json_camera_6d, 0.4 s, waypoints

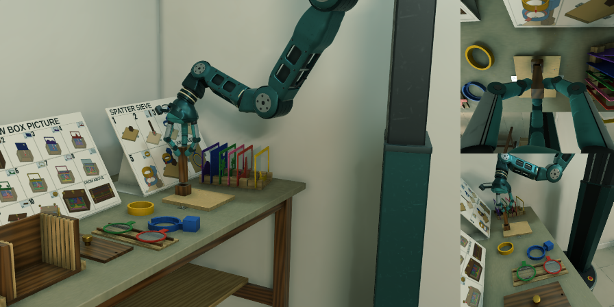R -143 -6 1829, 0 98 21, 88 -10 47, 17, tips 0 -17 151, 16 9 151, -12 7 150. Base. Camera 536, 1 -98 -21
{"arm": {"position": [-0.143, -0.006, 1.829], "rotation": [-0.481, -0.189, 0.856, 0.877, -0.098, 0.471], "gripper": 0.017, "thumb": [0.000, -0.017, 0.151], "index": [0.016, 0.009, 0.151], "middle": [-0.012, 0.007, 0.150]}, "base": [0.000, 0.000, 0.000]}

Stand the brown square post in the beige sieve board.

{"arm": {"position": [-0.143, 0.013, 1.834], "rotation": [-0.478, -0.190, 0.858, 0.878, -0.097, 0.468], "gripper": 0.002, "thumb": [0.000, -0.006, 0.145], "index": [0.006, -0.003, 0.144], "middle": [-0.010, 0.003, 0.149]}, "base": [0.000, 0.000, 0.000]}
